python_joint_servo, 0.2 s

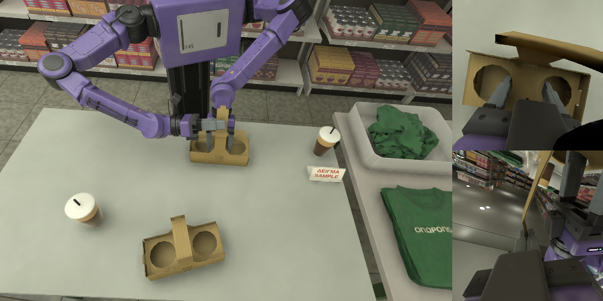R joints 73 67 87 113 39 -31 20, 520 -87 195, 38 92 10, -77 37 -52, 5. L joints 116 0 53 96 -78 -50 84, 501 -81 45, 38 -18 -91, -44 -90 -1, 66. Torso joints 690. Base. Camera 981 -317 767, -51 28 -81, 40 91 7
right.servo_j([1.272, 1.166, 1.525, 1.978, 0.681, -0.550, 0.356])
right.gripper.move(0.005)
left.servo_j([2.031, 0.003, 0.923, 1.677, -1.360, -0.865, 1.471])
left.gripper.move(0.066)
torso.move(0.690)
base.move(0.000, 0.000, 0.000)

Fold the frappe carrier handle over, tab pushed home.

right.servo_j([1.270, 1.169, 1.525, 1.974, 0.683, -0.563, 0.361])
right.gripper.move(0.000)
left.servo_j([2.030, 0.009, 0.921, 1.683, -1.373, -0.855, 1.476])
